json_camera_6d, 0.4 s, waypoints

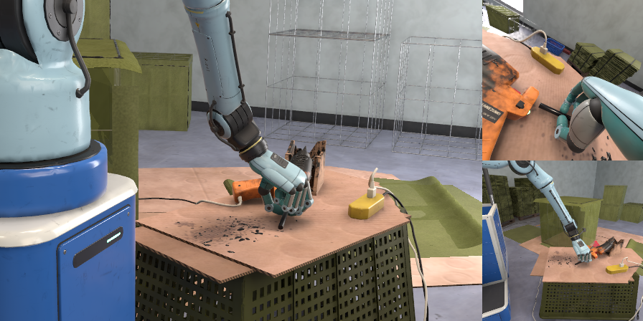R 100 123 1581, 1 91 41, 96 11 -26, 0, tips 20 43 128, 23 65 130, 8 53 75, -12 50 67, -26 50 61. Camera 869, 4 -97 -24
{"arm": {"position": [0.100, 0.123, 1.581], "rotation": [0.280, -0.392, 0.876, 0.960, 0.108, -0.259], "gripper": 0.000, "thumb": [0.020, 0.043, 0.128], "index": [0.023, 0.065, 0.130], "middle": [0.008, 0.053, 0.075], "ring": [-0.012, 0.050, 0.067], "little": [-0.026, 0.050, 0.061]}}

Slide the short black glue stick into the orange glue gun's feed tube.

{"arm": {"position": [0.103, 0.121, 1.594], "rotation": [0.292, -0.387, 0.875, 0.956, 0.107, -0.272], "gripper": 0.000, "thumb": [0.022, 0.048, 0.126], "index": [0.023, 0.060, 0.127], "middle": [0.008, 0.053, 0.075], "ring": [-0.012, 0.051, 0.066], "little": [-0.026, 0.050, 0.060]}}
